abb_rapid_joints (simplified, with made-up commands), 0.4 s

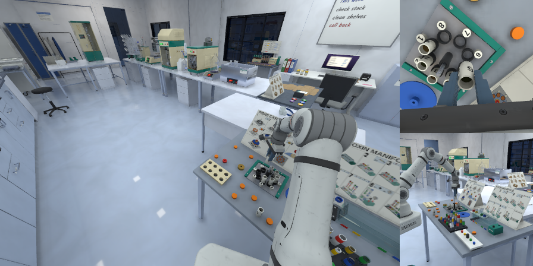R joints 7 40 86 0 55 -112, 661 -74 145, -1 0 -100, 97 26 -1, 23. Torso joints 480. Base. Camera 7 174 746, 77 22 -60, 28 -96 0
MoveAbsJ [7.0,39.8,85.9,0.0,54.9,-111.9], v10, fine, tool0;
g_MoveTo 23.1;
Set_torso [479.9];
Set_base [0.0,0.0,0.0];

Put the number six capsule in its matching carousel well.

MoveAbsJ [7.1,44.3,87.4,0.3,48.4,-113.4], v150, fine, tool0;
g_MoveTo 16.6;
